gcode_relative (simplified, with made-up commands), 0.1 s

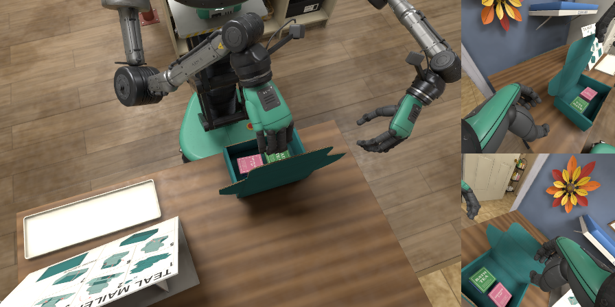R 494 -30 1078, 11 1 -99, 98 16 11, 24, tips 16 30 123, 21 67 125, 4 70 125, -12 70 122, -27 72 110. L 517 235 969, -25 -51 -82, -90 43 0, 46, tips 15 -16 124, 21 -77 126, 4 -78 125, -12 -78 121, -27 -80 109. Base. Camera 700 -198 1598, -35 12 -93, 32 95 1

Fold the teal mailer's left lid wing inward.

T1 G91 G1 X9.6 Y11.5 Z6.2 A0.0 B0.0 C0.0 S18.8
T1 M100 (thumb) 0.4 10.8 -3.2
T1 M100 (index) 0.0 -6.2 -1.5
T1 M100 (middle) 0.0 -3.6 -1.3
T2 G91 G1 X13.9 Y-11.6 Z-0.5 A-1.8 B0.3 C0.2 S46.2
